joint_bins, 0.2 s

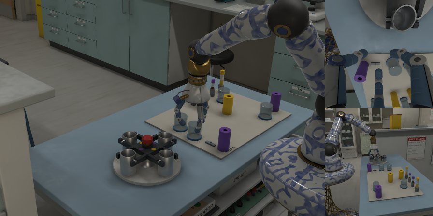R joints -73 36 -64 114 40 55 20, 440 163 119, 2 0 -100, 86 -51 1, 53, tips 0 -35 146, 30 17 147, -29 17 146. Torso joints 527. Base. Camera -310 1124 764, 61 -66 -44, -72 -69 3

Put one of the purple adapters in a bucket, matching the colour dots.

122 111 117 155 120 114 116 98 128 128 128 128 128 128 128 128 128 128 128 128 128
